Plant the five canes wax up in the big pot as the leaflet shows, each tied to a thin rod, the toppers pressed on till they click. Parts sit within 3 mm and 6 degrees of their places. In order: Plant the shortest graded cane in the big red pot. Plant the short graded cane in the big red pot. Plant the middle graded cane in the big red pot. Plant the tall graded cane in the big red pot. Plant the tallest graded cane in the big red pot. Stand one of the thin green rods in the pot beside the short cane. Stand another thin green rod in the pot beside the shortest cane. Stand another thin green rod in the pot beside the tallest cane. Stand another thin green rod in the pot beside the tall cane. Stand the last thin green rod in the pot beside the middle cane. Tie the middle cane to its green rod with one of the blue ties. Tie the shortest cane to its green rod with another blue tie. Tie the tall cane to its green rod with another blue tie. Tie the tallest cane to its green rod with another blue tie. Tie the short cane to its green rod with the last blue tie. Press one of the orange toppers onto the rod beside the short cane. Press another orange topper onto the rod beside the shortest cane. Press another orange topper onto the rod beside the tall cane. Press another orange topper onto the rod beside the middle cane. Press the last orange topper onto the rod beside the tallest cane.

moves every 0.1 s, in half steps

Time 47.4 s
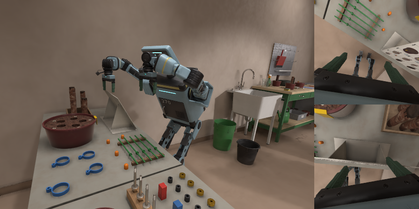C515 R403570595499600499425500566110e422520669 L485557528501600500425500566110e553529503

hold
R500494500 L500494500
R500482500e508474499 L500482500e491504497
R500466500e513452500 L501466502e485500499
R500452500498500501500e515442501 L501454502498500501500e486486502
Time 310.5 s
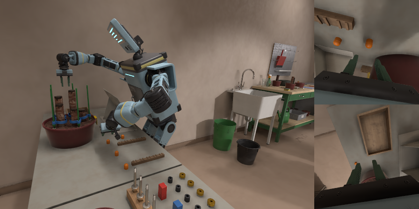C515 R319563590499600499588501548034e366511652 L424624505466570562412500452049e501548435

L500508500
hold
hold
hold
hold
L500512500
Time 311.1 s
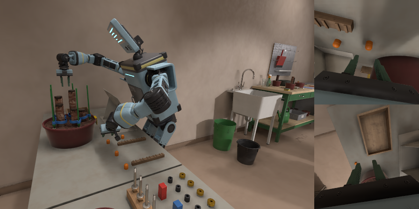C515 R319563590499600499588501548034e366511652 L424625505466570562412500452046e501548435

L501526502
L503536501
L502540499
L500536500e487514504
L500526500
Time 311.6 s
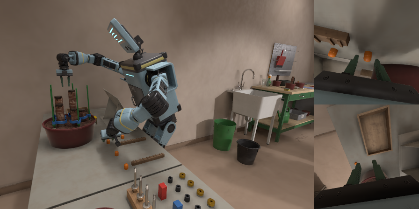C515 R319563590499600499588501548034e366510652 L425634505466570563412500452046e498553436

L500512500
hold
hold
L500500500500500500460
L499500498500500500460
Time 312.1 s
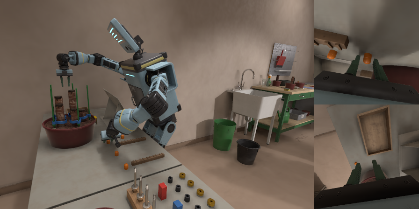C515 R319563590499600499588501548034e366510652 L425636505466570562412500452031e498553437

L499500498500500500462
L500500500
hold
hold
L500492500
L500476500
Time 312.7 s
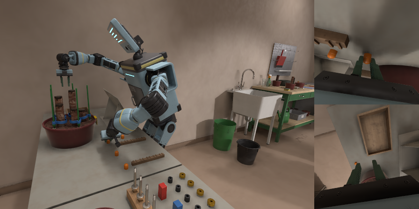C515 R319563590499600499588501548034e366510652 L425634505466570562412500452021e498553437

L500458500
L500446500
L500448500
L500460500
L501476502
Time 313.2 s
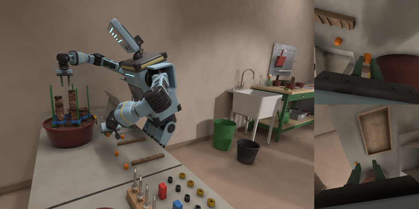C515 R319563590499600499588501548034e366510652 L425622505466570562412500452021e501547435

L500490500
hold
hold
hold
L492480501
L484456501
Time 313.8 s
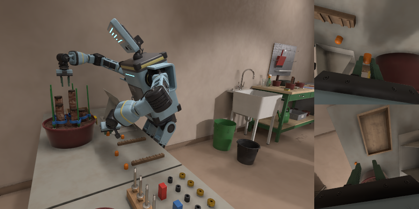C515 R319563590499600499588501548034e366510652 L424620505466570562412500452021e502546435

L473430500e489466497
L465412501e486458496
L460400500e486456496
L462400500
L460398500
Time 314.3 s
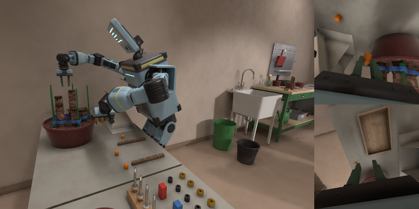C515 R319563590499600499588501548034e366511652 L415597505466571562412500452021e498536434

L460398500
L460398500
L460398500e476458504
L460400500e471452507
L462400500
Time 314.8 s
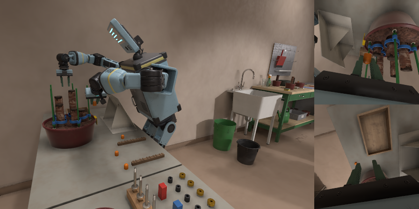C515 R319563590499600499588501548034e366510652 L406573505466571562412500452021e492525435

L460398500
L460400500
L462406500
L468418500
L477452499
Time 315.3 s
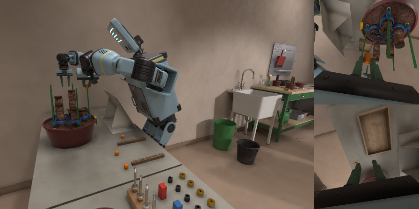C515 R319563590499600499588501548034e366510652 L395545505466571562412500452021e483516439

L485482499
hold
hold
hold
L489502491e494492502
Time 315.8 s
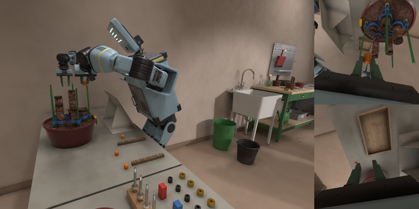C515 R319563590499600499588501548034e366510652 L393542505466571562412500452021e481515440

L476504478e487494504
L467504471e481502506
L464504466e477508505
L467502471
L479506480
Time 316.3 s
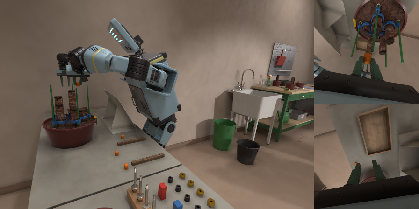C515 R319563590499600499588501548034e366510652 L385544498467571562412500452021e477515441

L489506491
L497512497
L500516500
L500518500
L500516500
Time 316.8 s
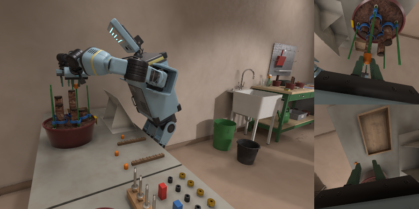C515 R319563590499600499588501548034e366510652 L383546497466570562412500452021e476517441

L500516500
hold
hold
hold
hold
hold
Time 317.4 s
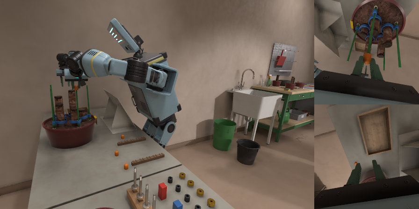C515 R319563590499600499588501548034e366510652 L383548497466571562412500452021e476518441

L500506500
L500514500
L500518500
L502520499
hold
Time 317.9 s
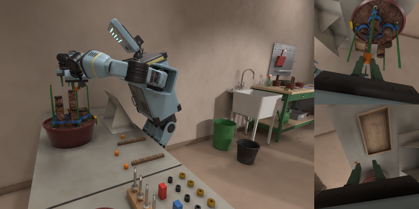C515 R319563591499600499588501548034e366510652 L384549496465570563412499452021e476519440

hold
L506510494499500498500
L513502487501500502500
L511502490
L507504496
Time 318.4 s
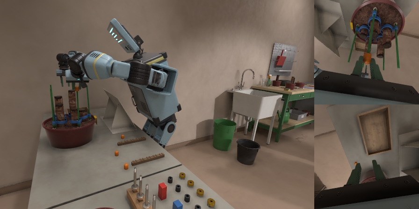C515 R319563590499600499588501548034e366511652 L385549495464569563412498452021e479520439

L501510502
L497518503
L494518506499500496500
L492518507498500494500
L491518505
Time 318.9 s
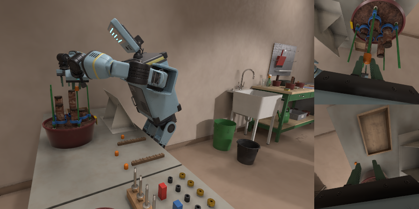C515 R319563591499600499588501548034e366510652 L384549496465569563412499452021e478520440

hold
hold
hold
L501518502497500499525
hold
L498504501500500500500
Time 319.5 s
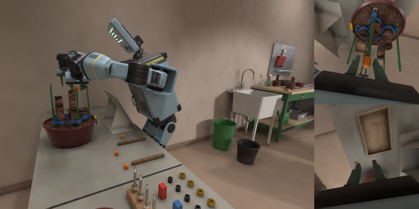C515 R319563590499600499588501548034e366511652 L384552496465570562412499452038e477520440

hold
L501488497
L504468492
L520462483500504500500
L545476477500512500500e533492491
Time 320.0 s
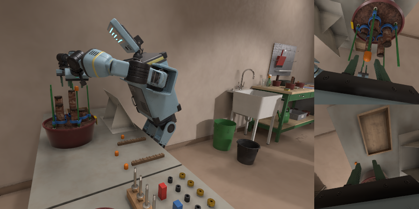C515 R319563590499600499588501548034e366510652 L385547495466570562412499452046e479519440

L568508476499520498500
L580544480499526498500
L583570484500528500500
L583578484500530500500
L582578488500530500500
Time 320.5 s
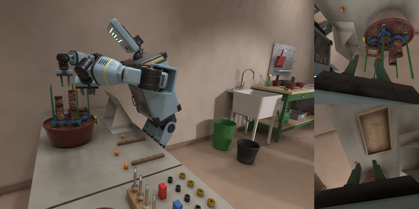C515 R319563590499600499588501548034e366510652 L406558489481570569403499474046e492526435

L584580492499530498500
L580584501499530498500e539526496
L575584511499532498500
L569586524499532498500
L562588537499532498500
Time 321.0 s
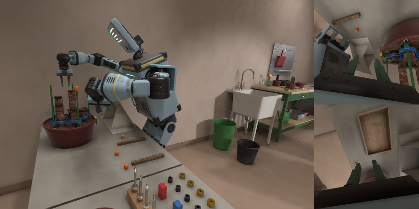C515 R319563590499600499588501548034e366510652 L427580490501570571400500502046e501534434

L553586548500532500500
L546582559500532500500e473526502
L539580567500530500500
L532578572500530500500
L528576573500528500500
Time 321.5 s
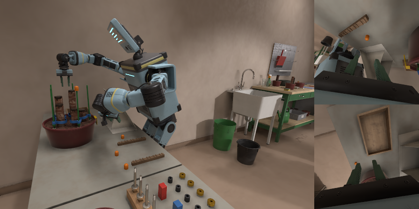C515 R319563590499600499588501548034e366510652 L439602506522570568405499531046e494543435

L528574575500528500500
L525574572498526501500e435538521
L522572562498522501500e438536522
L514562544500516500500
L509548522500508500500
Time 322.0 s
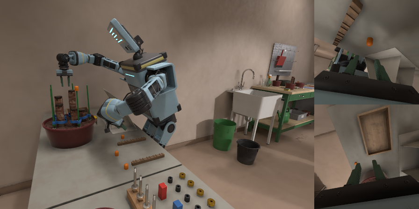C515 R319563591500600499588501548034e366511652 L446621523537570561414500551046e478554441

L502528506
L502514499
L500504500500500500500
hold
hold
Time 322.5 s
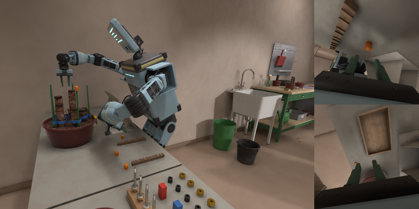C515 R319563590499600499588501548034e366511652 L446625524537570561415499552046e477556442

L500512500
L503526501
L503538503
L501542502
L500534500
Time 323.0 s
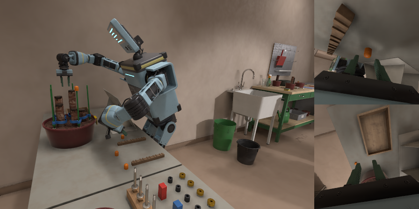C515 R319563590499600499588501548034e366511652 L446632524537570561415500552046e477560443

L500524500
L500512500
hold
hold
L500500500500500500460
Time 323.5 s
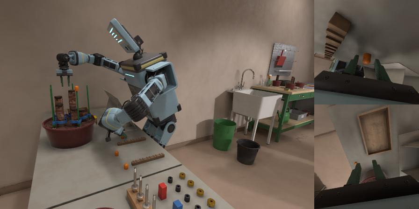C515 R319563590499600499588501548034e366511652 L446635525537570561415500552046e476561444

L500500500500500500460
L500500500500500500462
hold
hold
hold
L500492500
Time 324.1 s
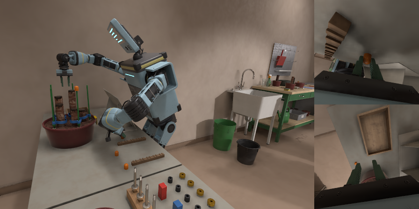C515 R319563590499600499588501548034e366511652 L447635525537570561415500552021e476561444

L500476500
L500458500
L500446500e503468489
L498448501e501468491
L500460500
